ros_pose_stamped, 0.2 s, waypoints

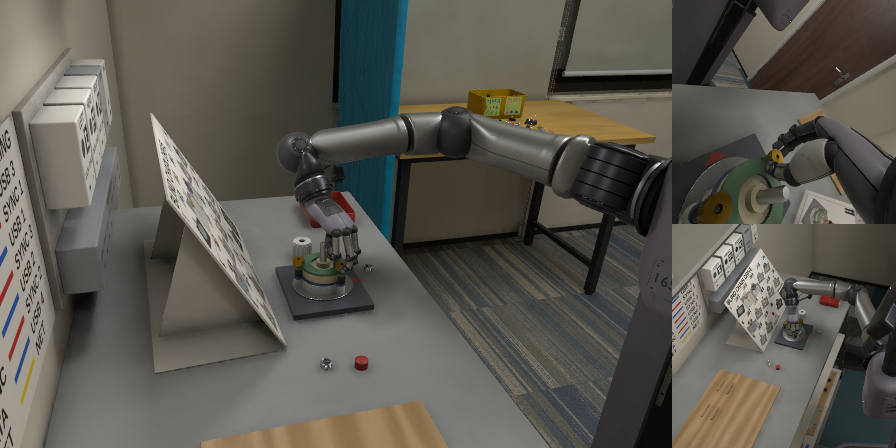R 392 -407 76, -1 13 -99, -5 99 13, 15, tips 13 25 105, 20 53 105, 6 53 106, -9 34 55. Base. Camera 872 263 546, -51 -74 -43, -83 56 4
pose: {position: {x: 0.3919, y: -0.4075, z: 0.0759}, orientation: {x: 0.025, y: -0.998, z: -0.064, w: 0.003}}
gripper: {position: 0.0149}
thumb: {thumb_x: 0.0128, thumb_y: 0.0254, thumb_z: 0.1045}
index: {index_x: 0.0198, index_y: 0.0528, index_z: 0.1053}
middle: {middle_x: 0.0055, middle_y: 0.0528, middle_z: 0.1056}
ring: {ring_x: -0.0086, ring_y: 0.0336, ring_z: 0.0552}
base: {forward: 0.0000, left: 0.0000, turn_left: 0.000}

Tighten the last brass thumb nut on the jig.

pose: {position: {x: 0.3920, y: -0.4074, z: 0.0755}, orientation: {x: -0.050, y: -0.997, z: -0.064, w: -0.002}}
gripper: {position: 0.0000}
index: {index_x: 0.0198, index_y: 0.0494, index_z: 0.1052}
ring: {ring_x: -0.0088, ring_y: 0.0337, ring_z: 0.0548}
